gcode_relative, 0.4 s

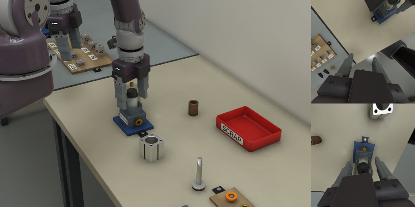R 461 -82 935, 0 0 -100, -100 5 0, 70. L 429 115 1033, 14 -3 -99, -91 -40 -11, 58. Base. Camera -362 -850 1587, 66 55 -51, 64 -77 0

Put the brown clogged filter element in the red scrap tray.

T1 G91 G1 X0.2 Y-0.4 Z6.6 A0.2 B-0.1 C4.4 S69.6
